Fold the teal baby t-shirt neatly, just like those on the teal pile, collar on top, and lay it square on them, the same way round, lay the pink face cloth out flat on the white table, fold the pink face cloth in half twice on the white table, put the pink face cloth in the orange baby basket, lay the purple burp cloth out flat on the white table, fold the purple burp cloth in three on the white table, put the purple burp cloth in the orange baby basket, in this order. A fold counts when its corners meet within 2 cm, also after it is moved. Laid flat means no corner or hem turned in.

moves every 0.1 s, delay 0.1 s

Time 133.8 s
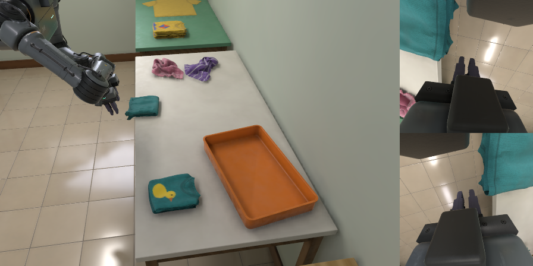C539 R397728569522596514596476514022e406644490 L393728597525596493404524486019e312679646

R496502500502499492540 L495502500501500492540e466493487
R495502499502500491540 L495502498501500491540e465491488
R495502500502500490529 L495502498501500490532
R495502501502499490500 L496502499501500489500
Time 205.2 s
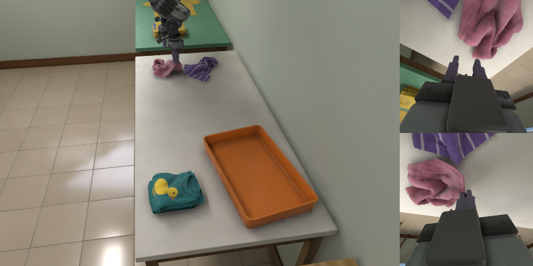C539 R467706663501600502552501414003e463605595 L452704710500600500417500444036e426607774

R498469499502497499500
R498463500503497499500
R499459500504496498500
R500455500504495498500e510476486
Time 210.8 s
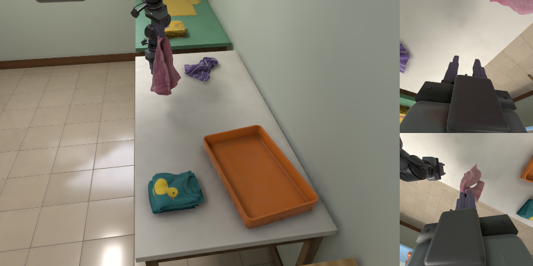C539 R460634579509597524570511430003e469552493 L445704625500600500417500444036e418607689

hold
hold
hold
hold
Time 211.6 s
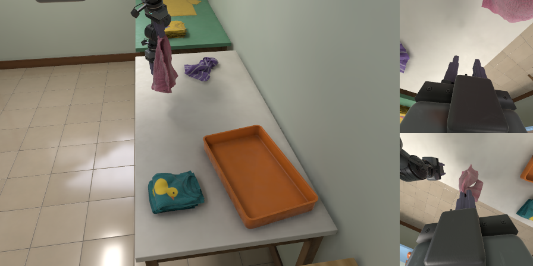C539 R460634579509597524570511430003e469552493 L445704625500600500417500444036e418607689

hold
hold
hold
hold
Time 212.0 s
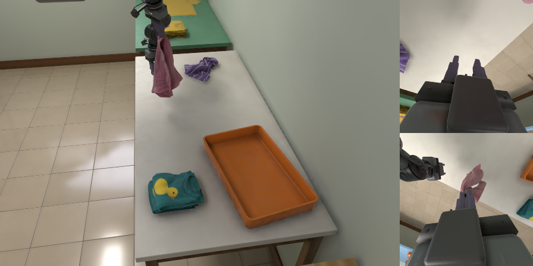C539 R460634579509597524570511430003e469552493 L445704625500600500417500444036e418607689

hold
hold
hold
hold
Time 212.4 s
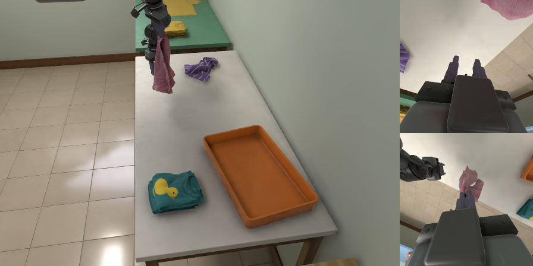C539 R460634579509597524570511430003e469552493 L445704625500600500417500444036e418607689

hold
hold
hold
hold
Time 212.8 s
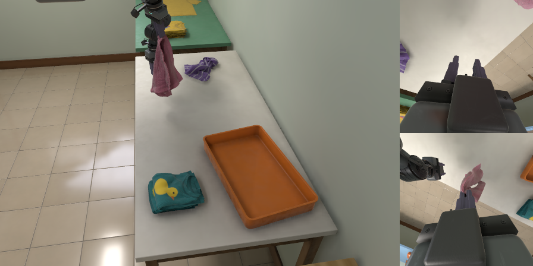C539 R460634579509597524570511430003e469552493 L445704625500600500417500444036e418607689

hold
hold
hold
hold
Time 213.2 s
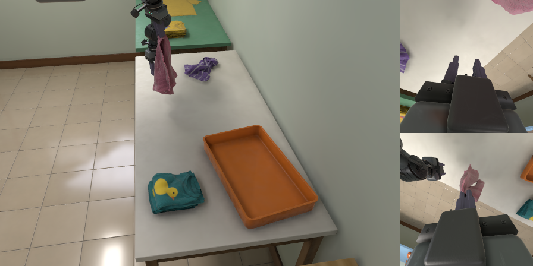C539 R460634579509597524570511430003e469552493 L445704625500600500417500444036e418607689

hold
hold
hold
hold
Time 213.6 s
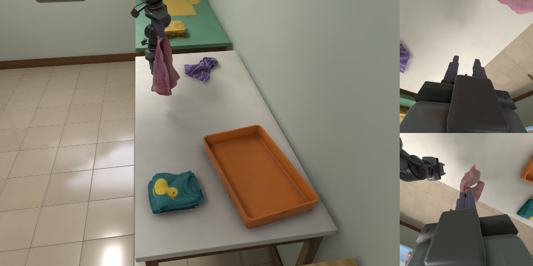C539 R460634579509597524570511430003e469552493 L445704625500600500417500444036e418607689

hold
hold
hold
hold
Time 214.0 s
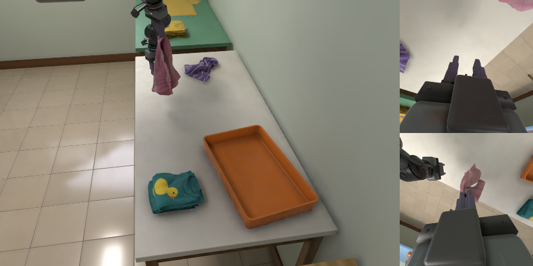C539 R460634579509597524570511430003e469552493 L445704625500600500417500444036e418607689

hold
hold
hold
hold
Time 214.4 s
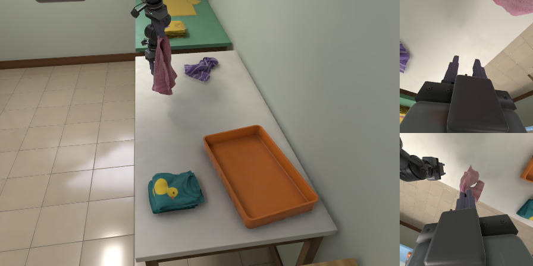C539 R460634579509597524570511430003e469552493 L445704625500600500417500444036e418607689

hold
hold
hold
hold
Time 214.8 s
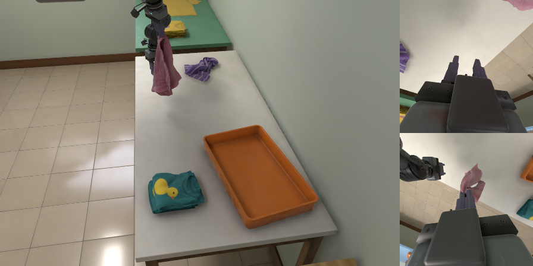C539 R460634579509597524570511430003e469552493 L445704625500600500417500444036e418607689

hold
hold
hold
hold
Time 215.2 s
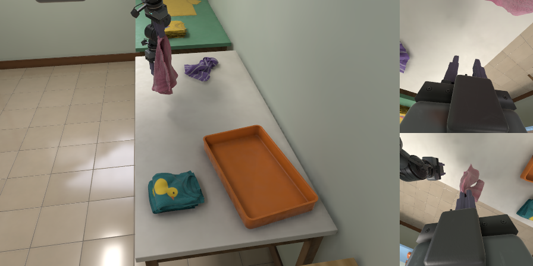C539 R460634579509597524570511430003e469552493 L445704625500600500417500444036e418607689

hold
hold
R500500500500499500500 L502498501499502500534
R500500500500498500500 L503497502499503500500
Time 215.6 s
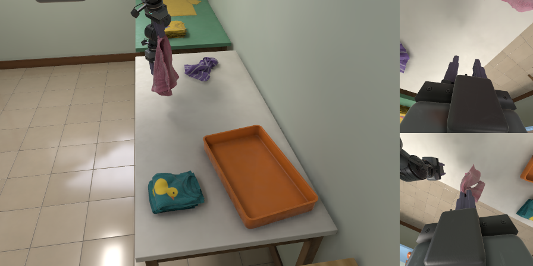C539 R460634579509597524570511430003e469552493 L445704625500600500417500444036e418607689

R500500500500497500500 L504496502499504499500
R500500500500497499500 L505495502498505499500
R500500500500497499500 L506494503497505500500
R500500500500496499500 L507493503497506500500
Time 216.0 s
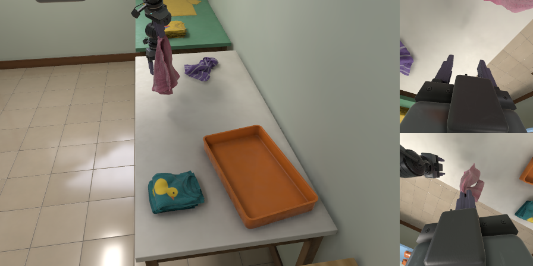C539 R460634579509597524573510432003e469552492 L446702625501600498414500450066e418606690

R500500500500495499500 L508492502497508499500
R500500500500494499500 L509491502497509499500
R500499500500494499500 L511490503496510499500
R500499500500493499500 L513489502495511499500
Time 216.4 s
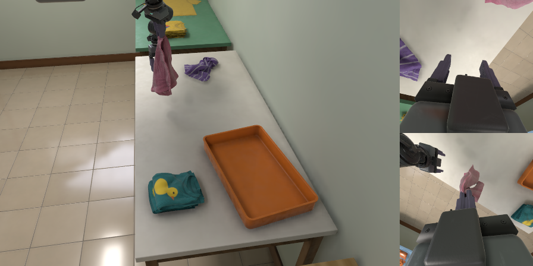C539 R459634579508597525578509438003e468552492 L450698627501600492408498462070e418602694

R500500501499492499500 L513488502495512499500
R500500500499492499500 L514487501495513499500
R500500500500492499500 L515486500494514499500
R500500500500492499500 L516486500494515499500
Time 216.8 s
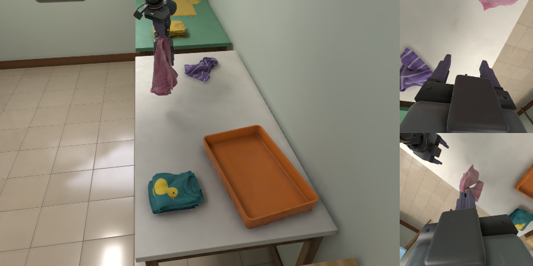C539 R459634579507597525584507446003e468552492 L456693627501599486403497478070e419599696

R500500500500492498500 L516487499495515498500
R501500500500492498500 L517487496495515498500
R500500499499493499500 L516488492494514498500
R500500500499493499500 L516488492495513498500
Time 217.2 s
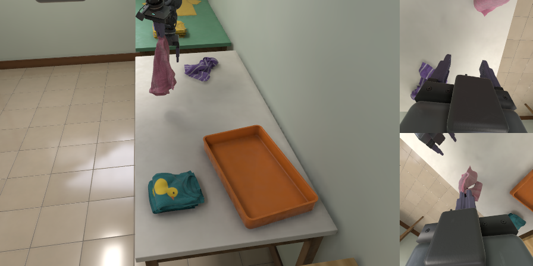C539 R460634579507596526590505457003e468552491 L463687627499597477400499501070e421595697

R500500500500493499500 L514489492496513498500
R500500500500494499500 L513491491496511498500
R500500500500495499500 L512492491496509499500
R500500500500496499500 L511493493497508499500
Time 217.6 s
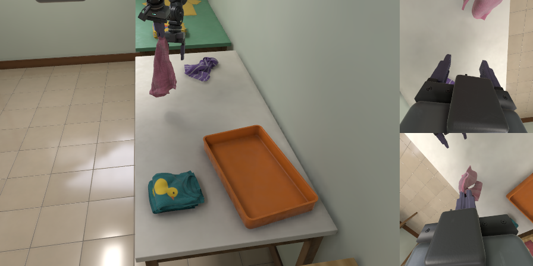C539 R460634579505597525594504466003e468552491 L469682623497596471402503520070e425592695

R500499500500497499500 L509494493498507499500
R500499500500497500500 L507495494498506499500
R500500500500497500500 L506496495498505499500
R500500500500498499500 L506497496498504500500
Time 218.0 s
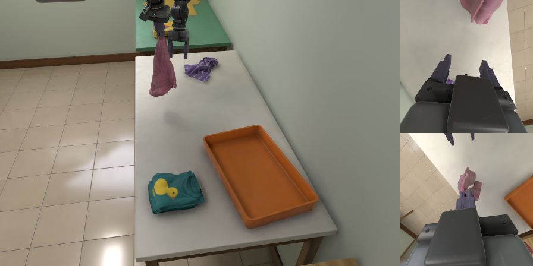C539 R460634579505597526596503471003e468552491 L473680620494594467405505531070e429591692

L503498498499503500500
R500500500500499500500
hold
hold
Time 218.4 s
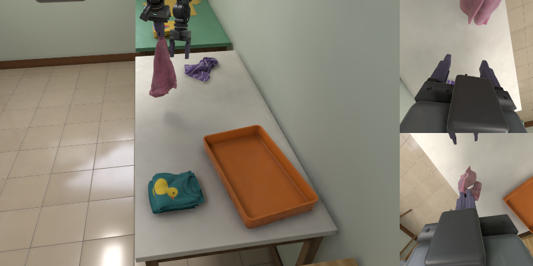C539 R460634579505597526596502473003e468552491 L475679619493594466407506535070e430590691

hold
hold
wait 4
L500500501
hold
